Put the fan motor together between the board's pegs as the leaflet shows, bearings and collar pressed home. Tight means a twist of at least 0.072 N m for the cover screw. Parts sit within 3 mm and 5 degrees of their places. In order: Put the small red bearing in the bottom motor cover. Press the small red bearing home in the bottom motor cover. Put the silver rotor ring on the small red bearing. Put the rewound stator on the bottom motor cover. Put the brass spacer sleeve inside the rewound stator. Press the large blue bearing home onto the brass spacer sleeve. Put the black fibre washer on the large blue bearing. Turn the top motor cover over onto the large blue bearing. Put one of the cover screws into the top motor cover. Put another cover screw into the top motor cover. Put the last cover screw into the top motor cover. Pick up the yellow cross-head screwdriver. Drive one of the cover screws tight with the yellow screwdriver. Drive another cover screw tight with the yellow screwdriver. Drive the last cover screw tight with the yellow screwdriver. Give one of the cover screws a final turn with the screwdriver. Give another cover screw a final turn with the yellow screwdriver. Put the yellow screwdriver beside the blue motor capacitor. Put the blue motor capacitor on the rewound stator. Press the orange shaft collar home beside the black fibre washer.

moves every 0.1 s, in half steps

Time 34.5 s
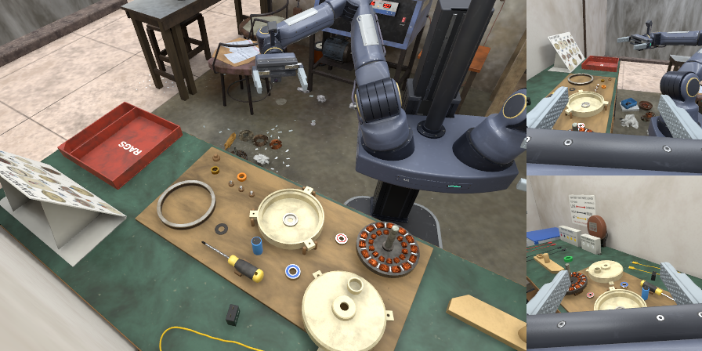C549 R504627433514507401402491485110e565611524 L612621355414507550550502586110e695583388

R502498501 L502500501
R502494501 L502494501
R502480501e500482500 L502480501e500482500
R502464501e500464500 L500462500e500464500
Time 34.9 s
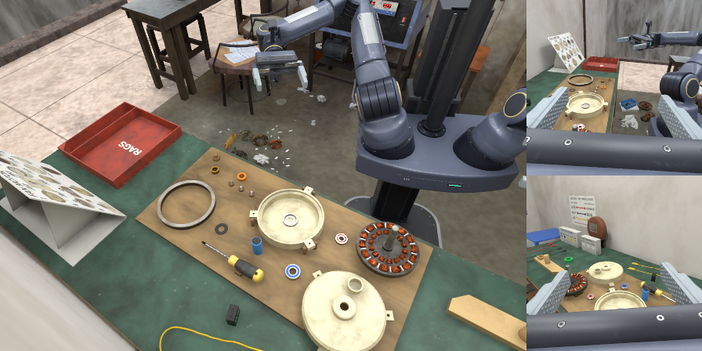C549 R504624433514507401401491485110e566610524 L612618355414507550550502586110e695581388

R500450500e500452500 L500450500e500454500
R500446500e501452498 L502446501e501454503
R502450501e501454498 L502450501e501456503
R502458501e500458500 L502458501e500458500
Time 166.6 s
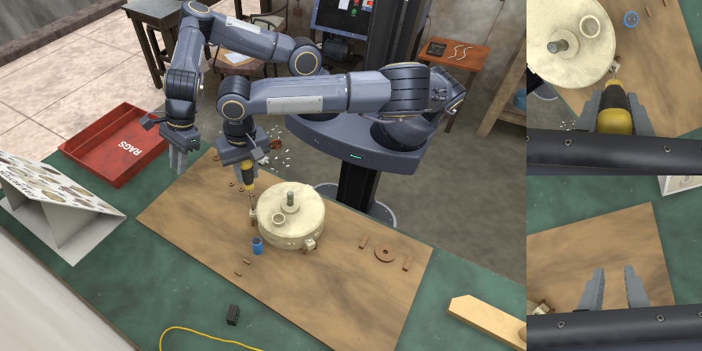C549 R431661397476594475428500570024e444604490 L479655382500600500406500465029e558595379

L504504502501618502500
L506504501503624501500
L506504501502624499500
L504504502500624500500e496528483
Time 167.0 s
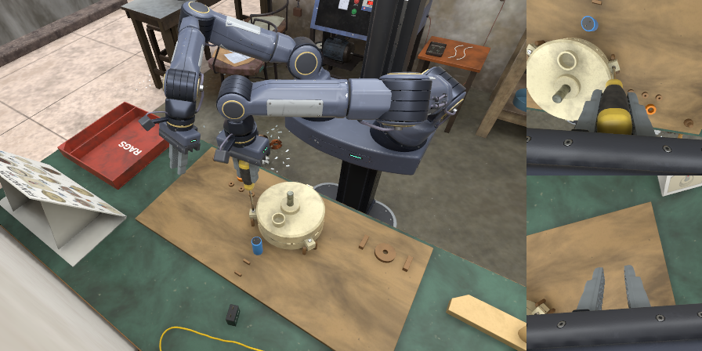C549 R431661397476594475428500570024e444604490 L480655383500600499418500558029e558598377

L506504501500624500500
L504504499502624499500
L504504499502626499500
L504504499502624499500
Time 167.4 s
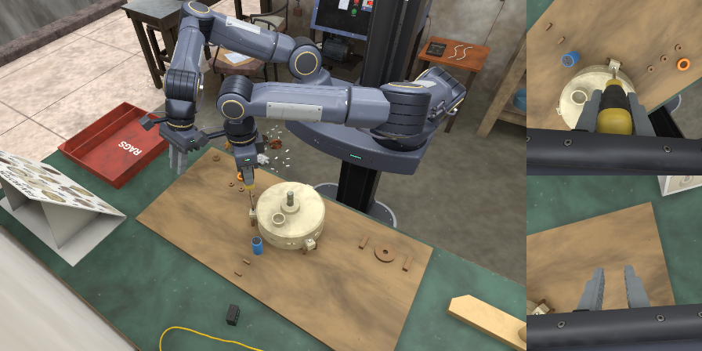C549 R431661397476594475428500570024e444604490 L480655382500600499492501600029e557602374

L504504499502622499500
L506504498502624499500
L504504499502624499500
L503504498500626500500
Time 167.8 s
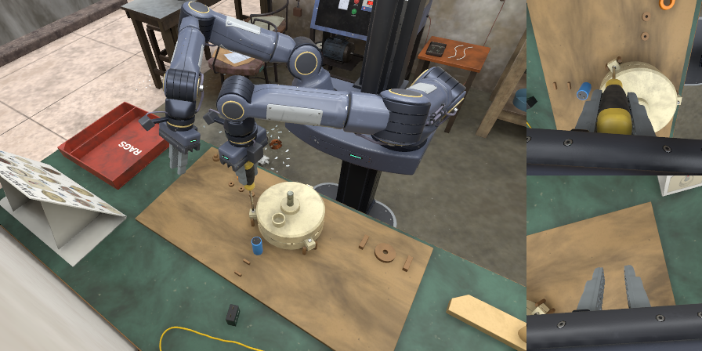C549 R431661397476594475428500570024e444604490 L480655382500600500564500576029e557605373

L503504498500622500500
L503504498500622500500
L503504498500622500500
L502504499500626500500
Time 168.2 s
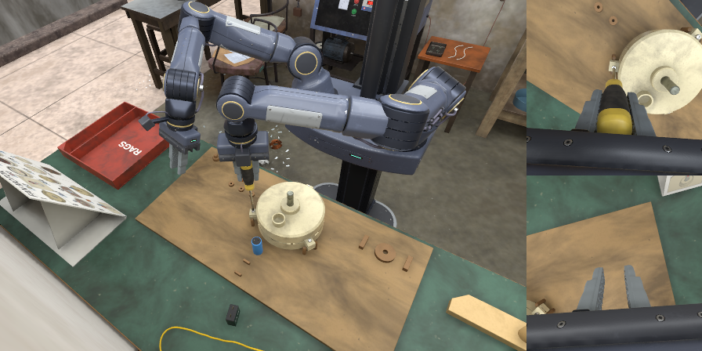C549 R431661397476594475428500570024e444604490 L480655382500600500599500489029e557607372

L502504499500626500500
L502504499500626500500e494524495
L502504499500622500500
L502504499500614500500
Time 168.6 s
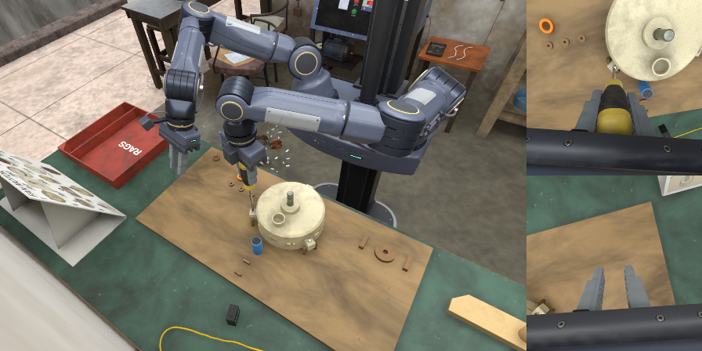C549 R431661397476594475428500570024e444605490 L480655382500600500555500416029e556611371

L503504501500574500500
L503504501500532500500
hold
hold
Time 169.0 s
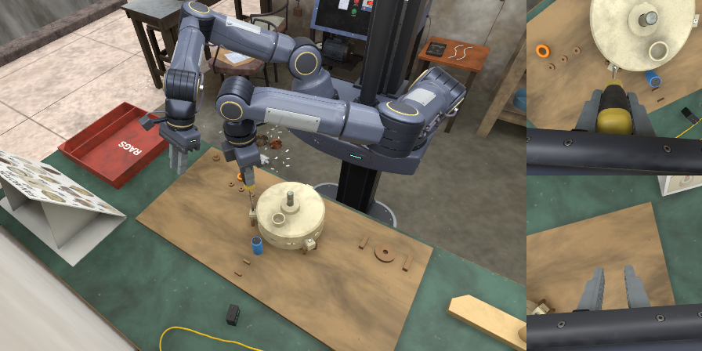C549 R431661397476594475428500570024e444605490 L479655382500600500534500406029e556611371

L503496501
L503490501501492502500
L504488499501450502500
L504492499500406500500
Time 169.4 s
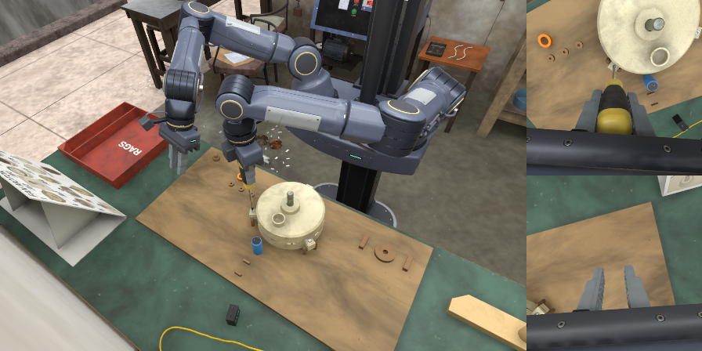C549 R431661397476594475428500570024e444605490 L480654382500600500555500416029e556610371

L504496499500382500500
R503498501 L504498502500378500500
L504498502500378500500
L504498502500376500500e501494502
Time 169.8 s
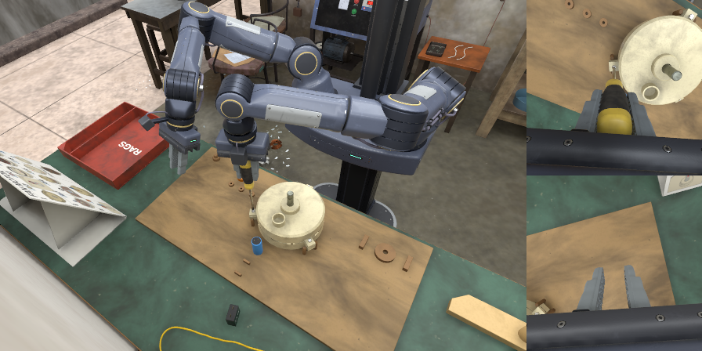C549 R431661397476594475428500570024e444604490 L480654382500600500599500488029e557607372

L504498499500378500500
L506500501500376500500
L504498502500378500500
L504496502498380501500
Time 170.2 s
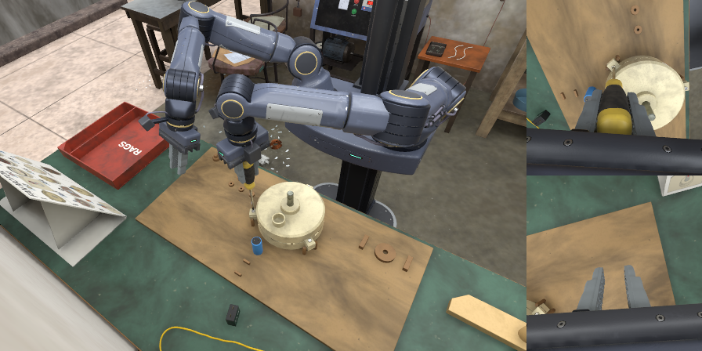C549 R431661397476594475428500570024e444604490 L480654382500600500579499561029e557605372

L503496501498378501500
L501498502500378500500
L502498503500378500500
L502498503500378500500
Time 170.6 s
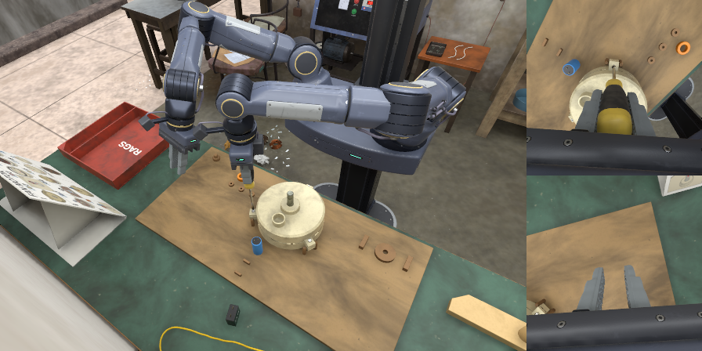C549 R431661397476594475428500570024e444604490 L480654382500600500492500600029e557602374

L503498501500376500500
L503498501500378500500e499494506
L503498501498378501500
L501498502498376501500
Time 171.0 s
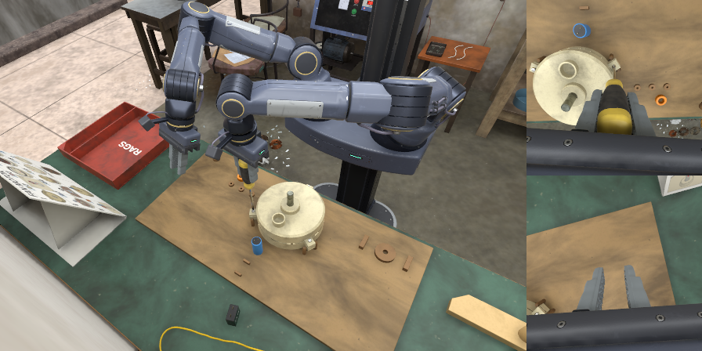C549 R431661397476594475428500570024e444604490 L480654382500600500425500566029e558599376

L501496502500378500500
L503498501500378500500
L502498499500378500500
L502498499500386500500
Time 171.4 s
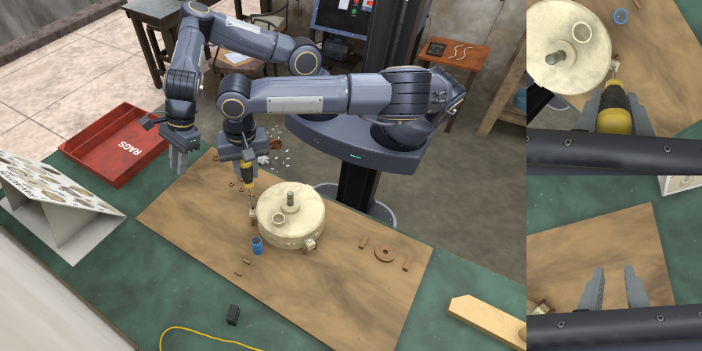C549 R431661397476594475428500570024e444604490 L479654382500600500403500474029e558595378

L503504501500424500500
L503510501500480500500
L506510501500544500500
L504506502501594502500
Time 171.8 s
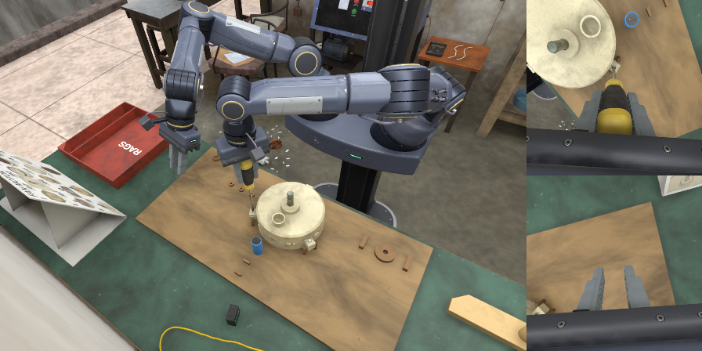C549 R431661397476594475428500570024e444604490 L479655382500600499403500474029e558595379

L504504502501620502500
L504504502502622499500
L504504502502626499500
L506504501502626499500
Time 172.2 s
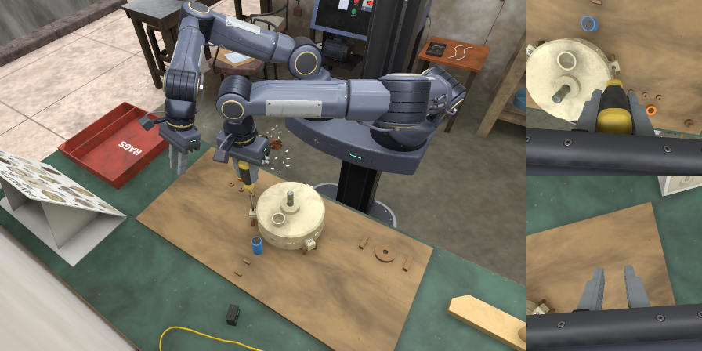C549 R431661397476594475428500570024e444604490 L479655382500600499418501558029e558598377

L506504501503624501500
L504504499503622501500
L504504499500626500500
L504504499500626500500
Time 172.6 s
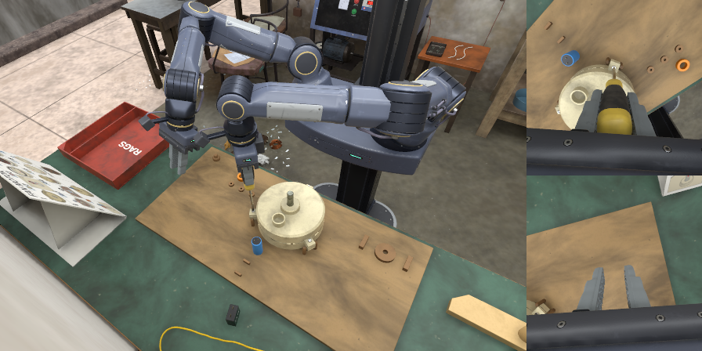C549 R431661397476594475428500570024e444604490 L480655382500600499492501600029e558601374

L504504499500626500500
L504504499502624499500e497528488
L503504498502622499500
L503504498502626499500
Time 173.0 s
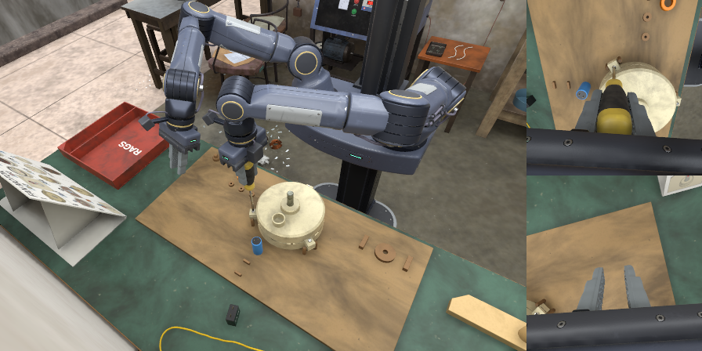C549 R431661397476594475428500570024e444604490 L480655382500600500571500570029e557605373

L504504499500626500500
L504504499501626502500
L503504498500622500500
L502504499500624500500
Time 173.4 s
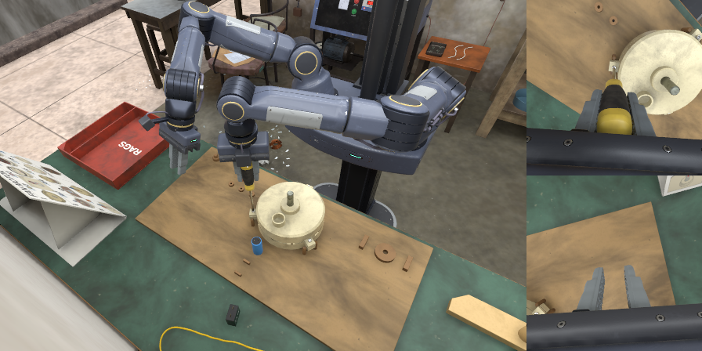C549 R431661397476594475428500570024e444604490 L480655382500600500599500489029e557608371

L502504499500626500500
L502504499500626500500
L502504499500624500500
L502504499500616500500
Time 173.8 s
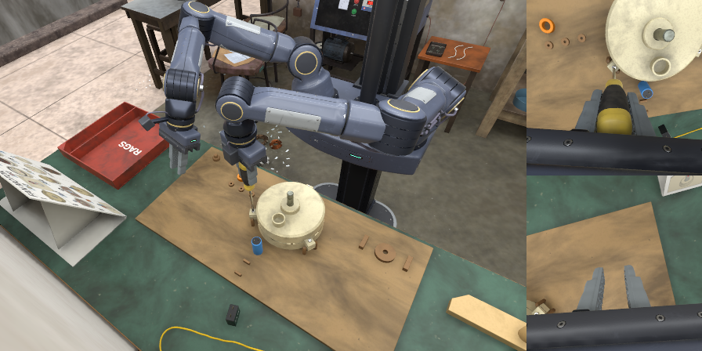C549 R431661397476594475428500570024e444604490 L480655382500600500555500417029e556610371

L503504501500576500500
L503504501
hold
hold
L503496501
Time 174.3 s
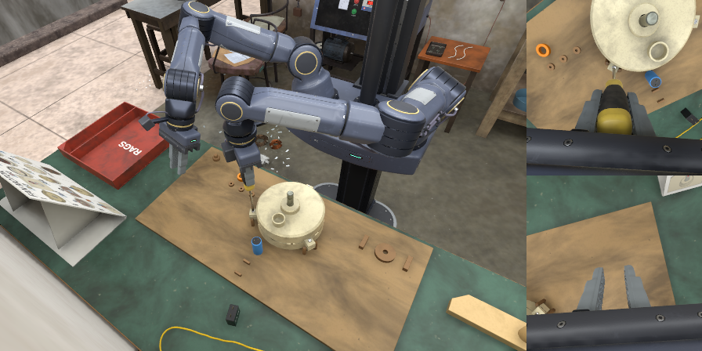C549 R431661397476594475428500570024e444604490 L479655382500600500535500406029e556611371

L503490501500494500500
L503488501500452500500e499500503
L504492499500408500500e501498502
L504498499500384500500e504492502
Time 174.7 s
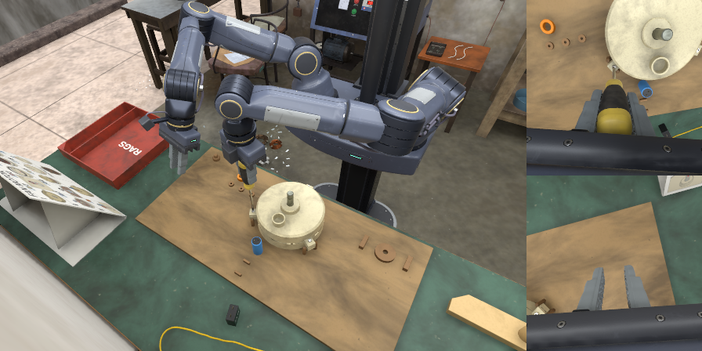C549 R431661397476594475428500570024e444604490 L480654382501600500571500430029e556610371

L506498501498376501500
L504498502498378501500
L504498502500376500500
L504498502501376502500e501494502
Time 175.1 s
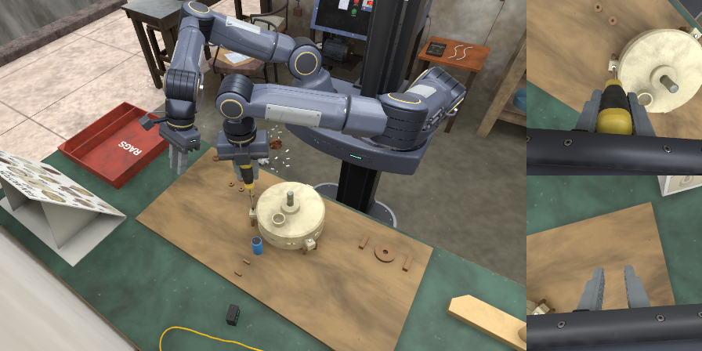C549 R431661397476594475428500570024e444604490 L480654382501600500600499499029e556607372

L506498501501378502500
L506498501500376500500
L503498501500376500500
L501498502498376501500
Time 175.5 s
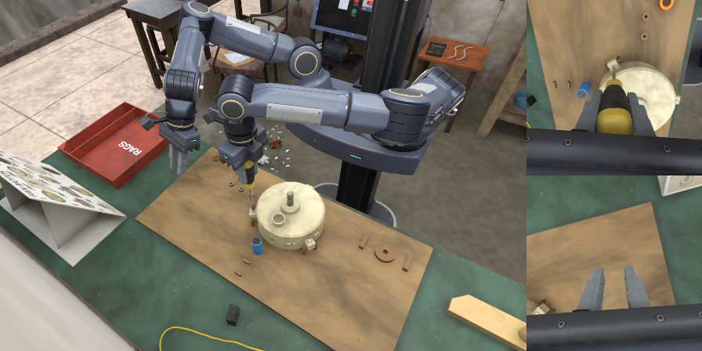C549 R431661397476594475428500570024e444604490 L480654382500600500555500583029e557605373

L503498501498378501500
L504496502500378500500
L502496503500376500500
L501498502500378500500e499492506
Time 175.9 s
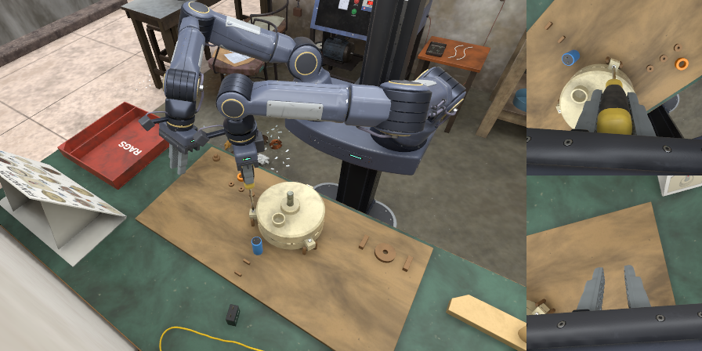C549 R431661397476594475428500570024e444604490 L480654382500600500471500596029e558601375

L503498501500378500500
L503498501500376500500
L501498502500378500500
L501498502498378501500
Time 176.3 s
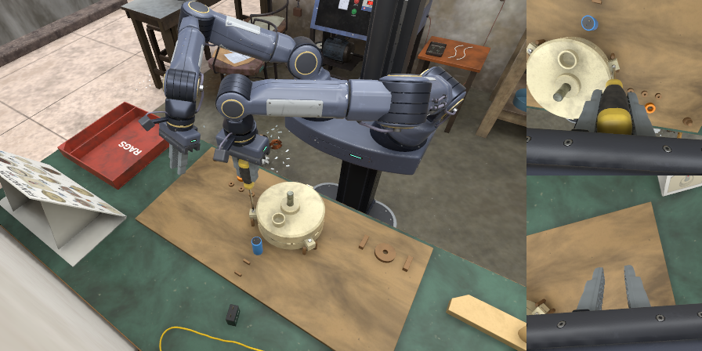C549 R431661397476594475428500570024e444604490 L479654382500600500407500538029e558598376

L503498501500378500500
L503498501500380500500
L502498499500386500500
L502504499500426500500
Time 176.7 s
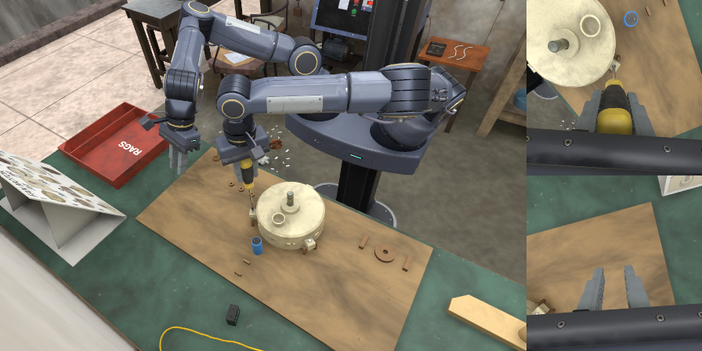C549 R431661397476594475428500570024e444604490 L479654382500600500409500458029e558595379

L504510499500478500500
L506510501500544500500
L504506502500594500500
L504504502500618500500
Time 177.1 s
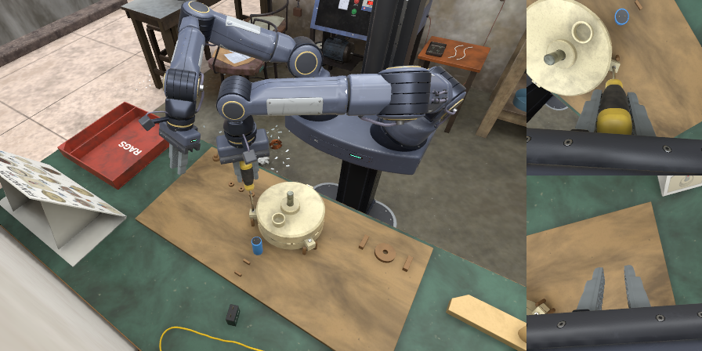C549 R432661397476594475428500570024e444604490 L479655382500600500401500483029e558596378

L504504502500626500500
L504504499502624499500
L504504499502626499500
L504504499503626501500e499528484
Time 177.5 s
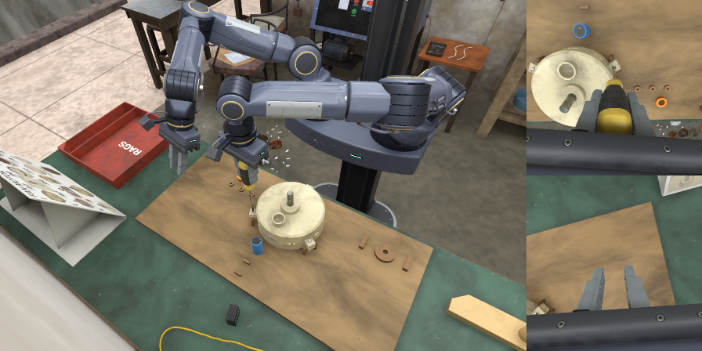C549 R431661397476594475428500570024e444604490 L479655382500600500432500573029e558599376

L506504501501626502500
L506504501500626500500
L504504499500624500500
L504504499502624499500
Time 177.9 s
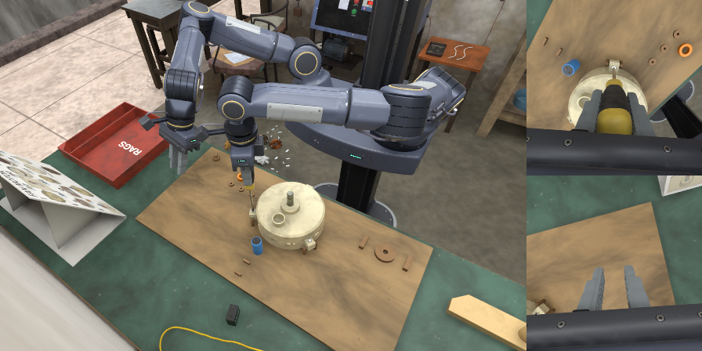C549 R431661397476594475428500570024e444604490 L480655382500600500514500599029e558603374

L503504498502626499500
L504504499500624500500
L504504499500624500500
L503504498500624500500
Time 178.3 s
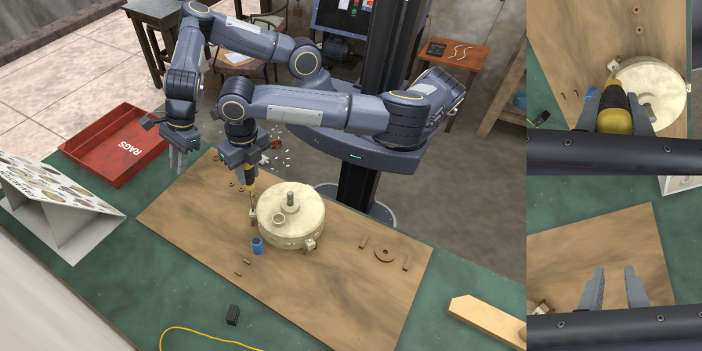C549 R431661397476594475428500570024e444604490 L480656382500600500585500552029e557605372

L503504498502624499500
L502504499500624500500
L502504499500624500500e495524493
L502504499500624500500
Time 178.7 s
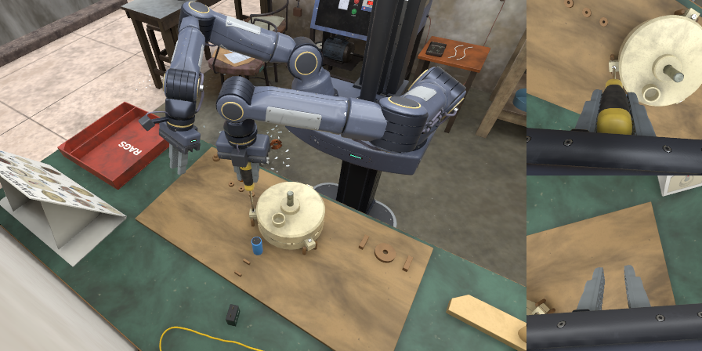C549 R431661397476594475428500570024e444604490 L480656382500600500598500478029e556609371

L502504499500624500500
L503504501500624500500
L503504501500618500500
L503504501500578500500
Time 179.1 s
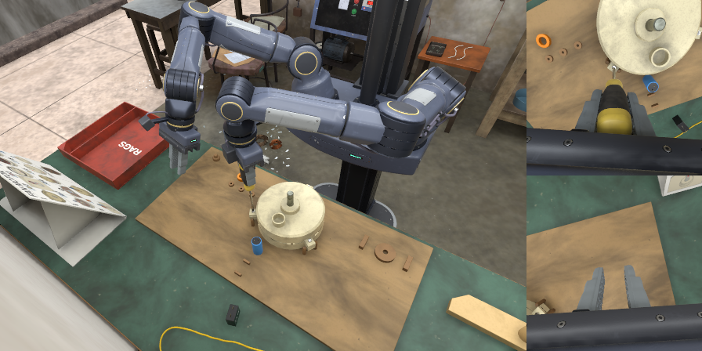C549 R431661397476594475428500570024e444604490 L479656382500600500540500408029e556611371

hold
hold
hold
L503496501
L503490501500494500500
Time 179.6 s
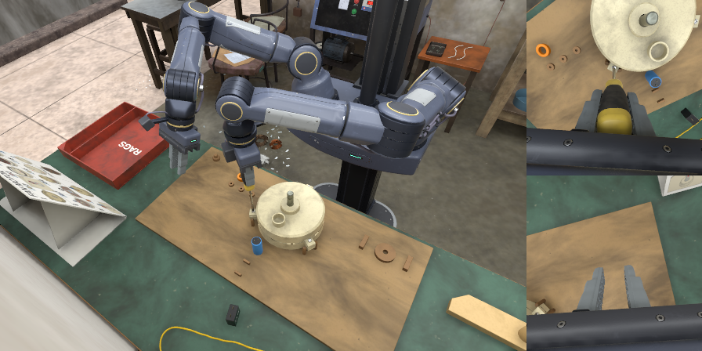C549 R431661397476594475428500570024e444605490 L479655382500600500535500406029e556611371

L503490501500452500500
L504492499500406500500
L504496499500382500500
L506498501501378502500e502496499
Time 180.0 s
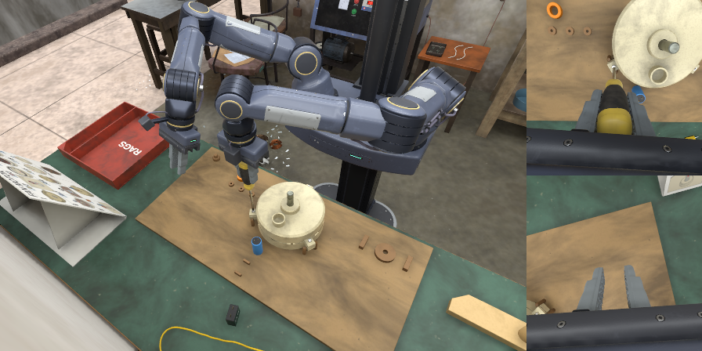C549 R431661397476594475428500570024e444604490 L480654382501600500585500447029e556609372

L504498502498376501500
L506498501500376500500
L504498502500378500500
L504498499500378500500
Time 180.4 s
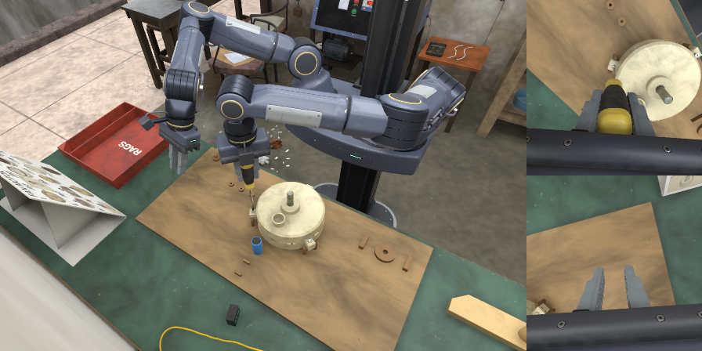C549 R431661397476594475428500570024e444604490 L480654382501600500595499532029e557607372

L504498502500378500500
L504498502498378501500
L502498503498376501500
L501498502500378500500
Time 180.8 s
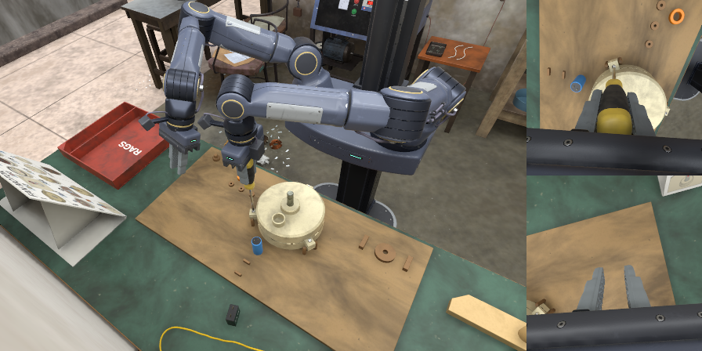C549 R431661397476594475428500570024e444604490 L480655382500600500535500594029e557604373

L503498501500378500500e501492504
L503498501500378500500
L503498501498380501500
L501496502498376501500
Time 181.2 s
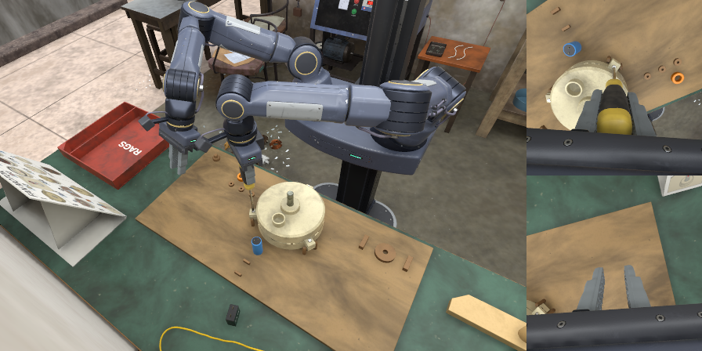C549 R431661397476594475428500570024e444604490 L480655382500600500451500587029e558601375

L502498503500376500500
L503498501500378500500
L503498501500380500500
L502498499500378500500
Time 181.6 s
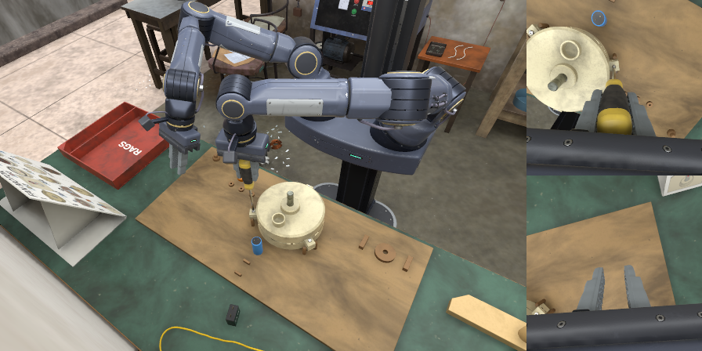C549 R431661397476594475428500570024e444604490 L479655382500600500402500518029e558597377

L503496501500378500500
L503498501500384500500
L503504501500426500500
L503510501500478500500e497510495
